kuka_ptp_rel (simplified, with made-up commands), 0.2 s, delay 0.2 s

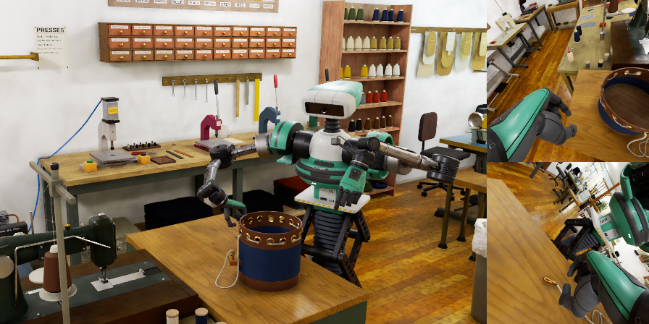R joints 55 65 -64 99 115 -102 -134, 335 -256 908, -3 29 -96, -95 29 12, 6, tips 17 32 106, 18 62 108, 6 43 74, -10 41 66, -21 39 60. L joints 99 68 -74 110 85 -80 63, 494 234 1150, -10 -34 -93, -96 -22 18, 9, tips 15 -30 125, 15 -65 126, 6 -43 75, -10 -40 66, -22 -39 59. Torso joints 298. Base. Camera 2010 835 1708, -81 -52 -25, -54 84 2

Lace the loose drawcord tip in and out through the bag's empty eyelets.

R: PTP_REL {A1 -0.57, A2 0.48, A3 -0.18, A4 0.52, A5 -1.19, A6 -0.06, A7 -3.32}
R: GRIP(5.9)
L: PTP_REL {A1 -1.16, A2 -0.38, A3 -0.56, A4 -1.57, A5 0.49, A6 -0.54, A7 1.87}
